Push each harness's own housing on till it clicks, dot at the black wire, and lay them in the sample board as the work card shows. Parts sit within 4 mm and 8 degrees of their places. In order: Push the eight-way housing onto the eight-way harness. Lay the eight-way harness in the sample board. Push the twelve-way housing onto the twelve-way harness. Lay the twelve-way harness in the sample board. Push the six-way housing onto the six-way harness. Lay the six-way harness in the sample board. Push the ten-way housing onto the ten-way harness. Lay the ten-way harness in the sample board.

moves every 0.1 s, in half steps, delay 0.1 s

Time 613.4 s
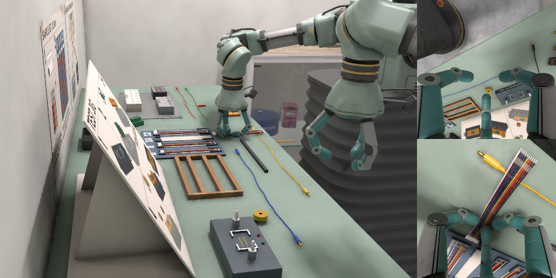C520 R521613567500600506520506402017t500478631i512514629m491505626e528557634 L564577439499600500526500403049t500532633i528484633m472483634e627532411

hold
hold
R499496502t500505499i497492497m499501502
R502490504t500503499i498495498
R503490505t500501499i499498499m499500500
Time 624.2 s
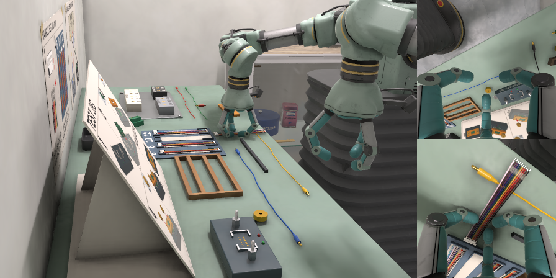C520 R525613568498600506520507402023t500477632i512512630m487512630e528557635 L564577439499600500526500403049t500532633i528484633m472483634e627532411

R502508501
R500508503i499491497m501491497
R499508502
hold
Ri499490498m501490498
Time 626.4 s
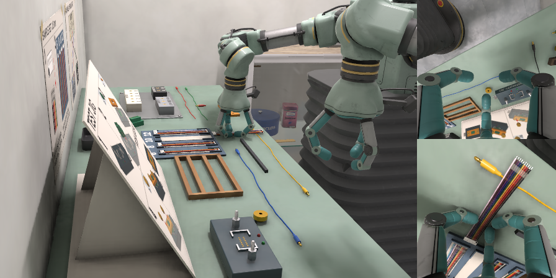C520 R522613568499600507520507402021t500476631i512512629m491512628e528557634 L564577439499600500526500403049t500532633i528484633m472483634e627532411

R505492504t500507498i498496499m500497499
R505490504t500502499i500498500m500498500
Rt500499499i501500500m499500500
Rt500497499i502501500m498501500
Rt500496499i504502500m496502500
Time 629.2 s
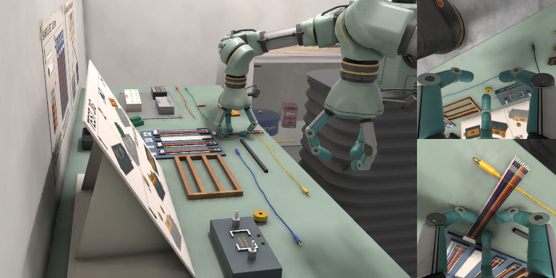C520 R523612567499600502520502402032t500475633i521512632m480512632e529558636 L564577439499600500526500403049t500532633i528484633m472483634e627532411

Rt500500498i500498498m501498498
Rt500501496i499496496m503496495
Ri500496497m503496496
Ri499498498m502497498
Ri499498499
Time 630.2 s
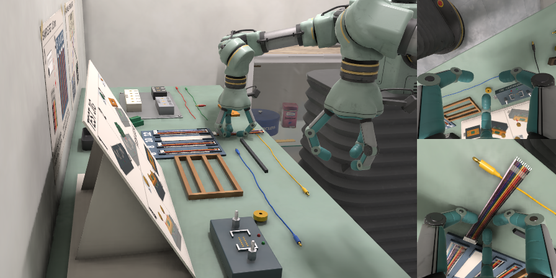C520 R523612567499600502520502402027t500475632i517511631m484511631e529558636 L564577439500600500526500403049t500532633i528484633m472483634e627532411

R504476501t500504499i497497499m503497499
R498454499500500500500
R487438494
R453438478
R420452465
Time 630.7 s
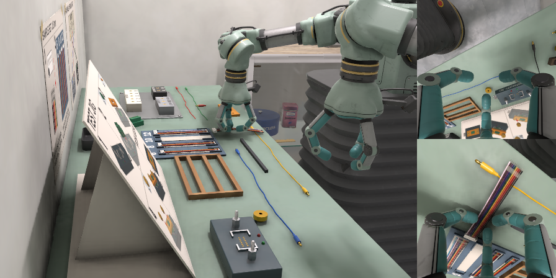C520 R523607567499600502520502402025t500475633i515511631m486511631e528555636 L564577439500600500526500403049t500532633i528484633m472483634e627532411

R395470455
R382484450
R378496447
R380506449502500501500
R391514454
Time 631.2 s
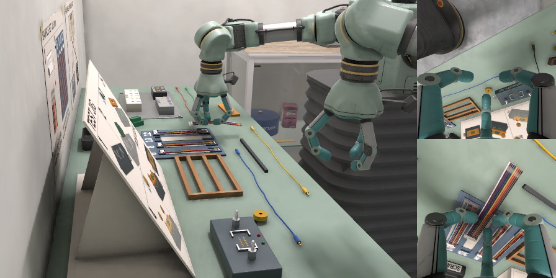C520 R503601558500600503520502402025t500475633i515511631m486511631e524548624 L564577439500600500526500403049t500532633i528484633m472483634e627532411

R404522463
R430524473
R452520483
R473514492
hold
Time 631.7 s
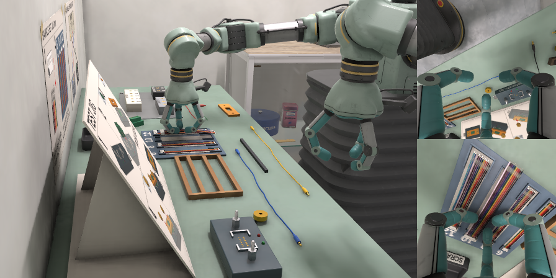C520 R485605550500600503520503402025t500475633i515511631m486511631e522547609 L564577439500600500526500403049t500532633i528484633m472483634e627532411

hold
hold
hold
R500504500
R498510499497502500500
R497514500
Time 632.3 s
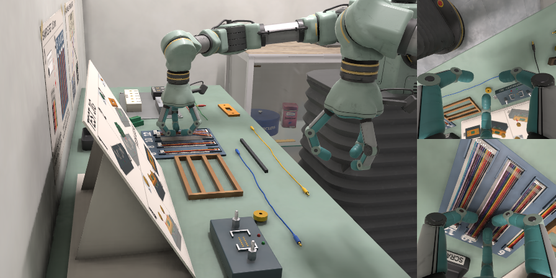C520 R484606550500600503520503402025t500475633i515511631m486511631e522547608 L564577439499600500526500403049t500532633i528484633m472483634e627532411

R499516502
R500512503
R503510502
hold
hold
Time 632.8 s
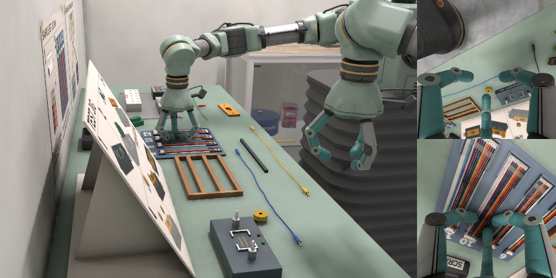C520 R483610550500600502519502402025t500475633i515511631m486511631e522550608 L564577439500600500526500403049t500532633i528484633m472483634e627532411

hold
hold
Rt500504498i500498499m500498499
Rt500500499i505501501m495500501
Rt500496500i509504502m490503502
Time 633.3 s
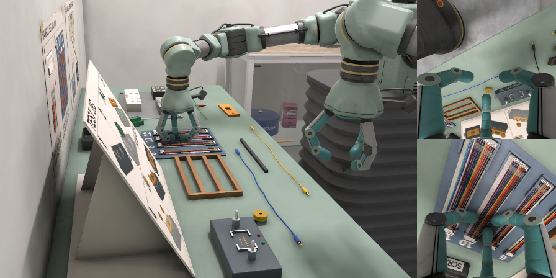C520 R483610550500600502519502402026t500475633i516511631m485511631e522550608 L564577439500600500526500403049t500532633i528484633m472483634e627532411

Rt500495500i510504502m489504502
Rm492504501
Ri504502500
R502494501i502501500
R502486501
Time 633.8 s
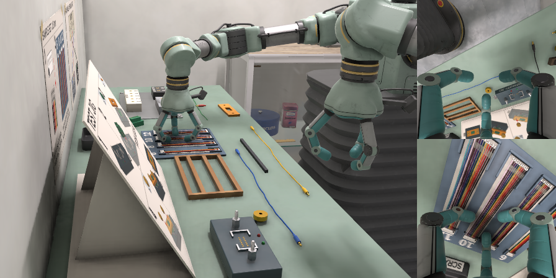C520 R483610550500600502519502402044t500470633i526515633m474515633e522550608 L564577439500600500526500403049t500532633i528484633m472483634e627532411

R502478501
R502474501
R500476503
hold
hold
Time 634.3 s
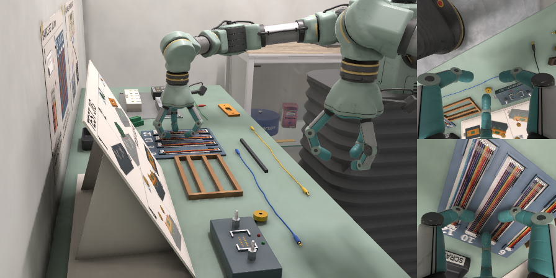C520 R483607550499600502519502402044t500470633i526515633m474515633e522548608 L564577439500600500526500403049t500532633i528484633m472483634e627532411

R503496502
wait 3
R503484505
R505470509
R514446521
R524430537
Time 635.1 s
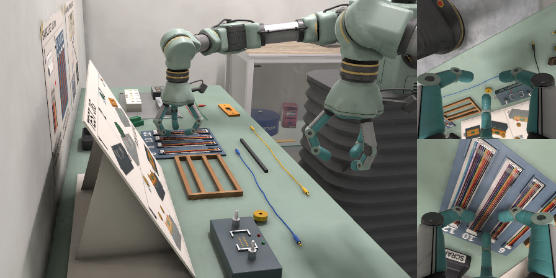C520 R484605550500600502519502402044t500470633i526515633m474515633e522546609 L564577439500600500526500403049t500532633i528484633m472483634e627532411

R542424563
R559430587
R572444605
R579456616
R581464620
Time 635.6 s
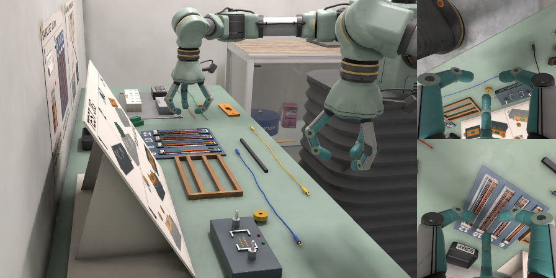C520 R493591564499600502519502402044t500470633i526515633m474515633e524539630 L564577439499600500526500403049t500532633i528484633m472483634e627532411

R583470621
R578474615
R569476603
R554482581
R539486557
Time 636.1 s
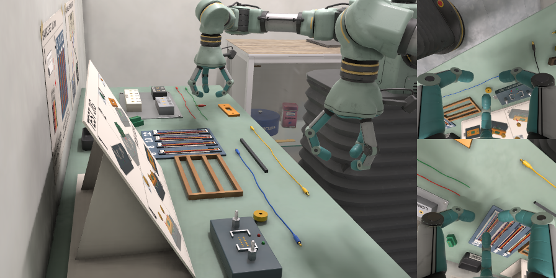C520 R506586585499600502519502402044t500470633i526515633m474515633e531537649 L564577439499600500526500403049t500532633i528484633m472483634e627532411

R524492534
hold
hold
hold
hold
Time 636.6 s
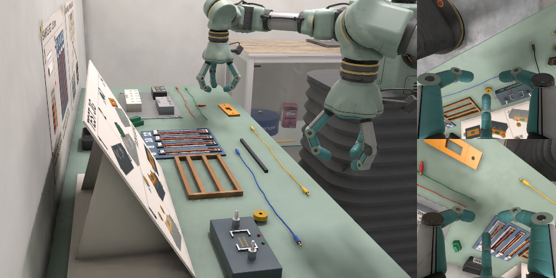C520 R511585592499600502519502402044t500470633i526515633m474515633e535536656 L564577439500600500526500403049t500532633i528484633m472483634e627532411

hold
hold
hold
hold
hold
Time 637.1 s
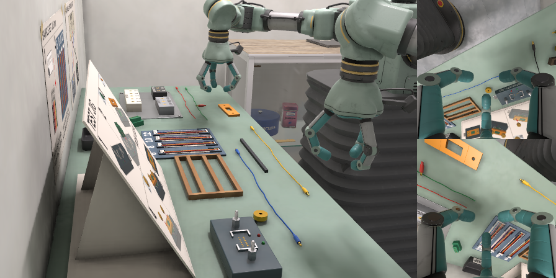C520 R511585592500600502519502402044t500470633i526515633m474515633e535536656 L564577439500600500526500403049t500532633i528484633m472483634e627532411

hold
hold
hold
hold
hold
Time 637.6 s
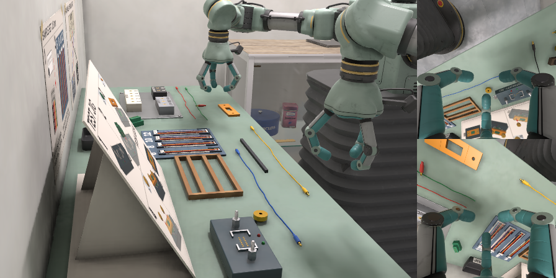C520 R511585592500600502519502402044t500470633i526515633m474515633e535536656 L564577439500600500526500403049t500532633i528484633m472483634e627532411

done
